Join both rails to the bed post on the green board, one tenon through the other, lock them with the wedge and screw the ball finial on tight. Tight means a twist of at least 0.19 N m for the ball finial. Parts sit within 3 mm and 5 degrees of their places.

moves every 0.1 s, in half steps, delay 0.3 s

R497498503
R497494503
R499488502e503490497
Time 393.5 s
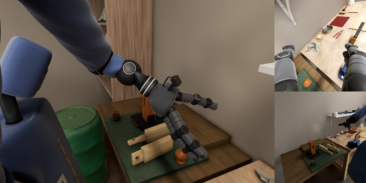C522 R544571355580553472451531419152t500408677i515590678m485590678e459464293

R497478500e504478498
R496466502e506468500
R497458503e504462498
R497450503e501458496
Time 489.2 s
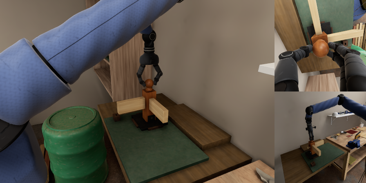C522 R515586496500600500400500498044t500465676i515533678m485531678e524474389

R493496499501598498500e513530506
R493496499500598497500
R493496499498598499500t500514496
R493496499500598500500e509526508
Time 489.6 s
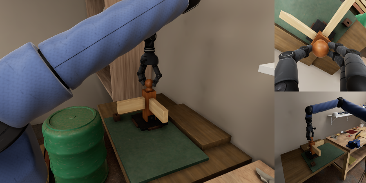C522 R515586496500600500426500567044t500465676i515532678m485531678e528481389

R493496499500596500500t500510498i500493499m500494499e505516507
R492496501500592500500t500503500i500498500m500498500e499508507
R492496501500584500500t500499500i500501500m500501500
R493496502498568499500t500498500i500502500m500502500
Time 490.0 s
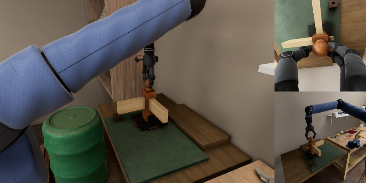C522 R515586496500600500490500599044t500466676i515533678m485531678e531486389

R496498502498544499500t500496500i500504500m500502500
R496498502500504500500t500496500i500504500m500503500
R496498499500466500500t500496500
R497498497500438500500t500498500i500502500m500503500
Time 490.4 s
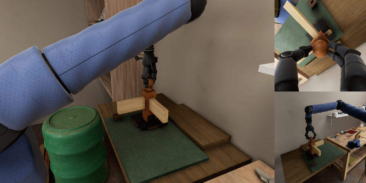C522 R514586496500600499545501589049t500463677i515534678m485534678e531488390

R497498500500420500500m500503500e492482501
R497498500500410500500i500501500
R497496500499406502500i500501500e487478502
R498498499499404502500
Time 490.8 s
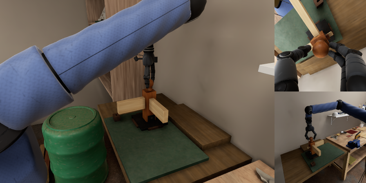C522 R514586496500600499517501599055t500459677i515538678m485537678e531488390

R499496502502402501500e486476501
R497498500502402501500
R497496500499404502500
R497496500499402502500e480474504
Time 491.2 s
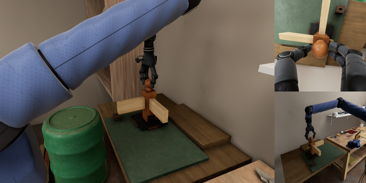C522 R514586496500600499448501586057t500459677i515538678m485539678e528482390

R497498500500400500500
R497498500500400500500
R497496500502400501500e478472505
R499496502500398503500
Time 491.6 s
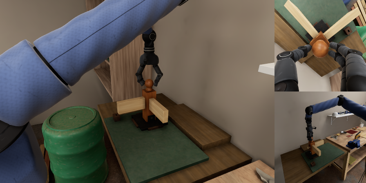C522 R515586496500600499404500528057t500459677i515539678m485539678e525476390

R497496500499398502500
R496498502500398500500e472472508
R494498500502398501500
R496496499502398501500
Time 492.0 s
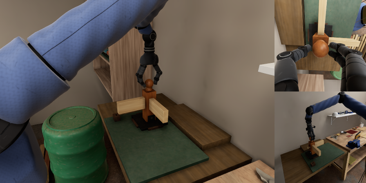C522 R515586496500600499411499454057t500459677i515539678m485539678e520469390

R497496500502396501500e467468508
R497498500500394500500
R496498499499394502500
R496496499500394503500
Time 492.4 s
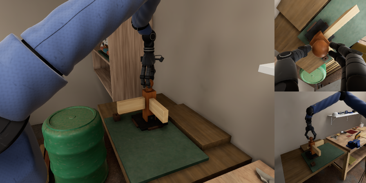C522 R514586496500600500469500405057t500459677i515539678m485539678e514462391

R496496499500394503500
R497496497502394501500e456470512
R497498497502394501500
R496496499500396500500
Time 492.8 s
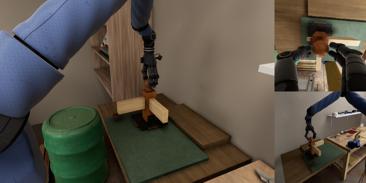C522 R514586496500600499547499412057t500459677i515539678m485539678e505454393

R496496499500406500500e493500508
R497498500500418503500t500504500i500496500m500496500e514510502
R501500498500434503500t500505500i500495500m500495500e518514500
R498498499500452500500t500505500i500495500m500495500e520518501
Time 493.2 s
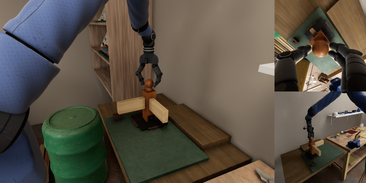C522 R514586496501600499596499471057t500459677i515539678m485539678e495447395

R496496499500474500500t500505500i500495500m500495500
R494496500t500505498i500497499m500497499
Rt500513496i500492498m500492498
Rt500520494i500486496m500487496
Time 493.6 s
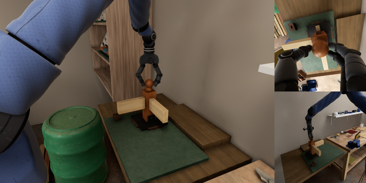C522 R514587496500600500599500515048t500463677i515534678m485534678e498449394

Rt500518495
Rt500519495i500485497m500486497
R498494499t500518495
Ri500486497m500487497
Rt500517495i500487497m500488497
Rt500516496i500489497m500489497
Rt500515496m500490497
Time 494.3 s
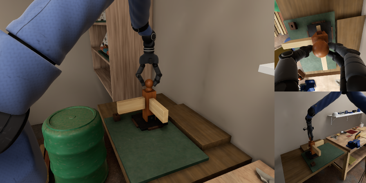C522 R514587496500600500599500516043t500466676i515532678m485532678e498449393

Rm500490498
R498494499500508500500t500514497i500490498m500491498e519516503
R497494500500526500500e528524501
R497496500501550498500t500513497
R497496500500572497500i500491498m500492498
R497496500498588499500t500512497i500492498
R497496500498600499500m500493498
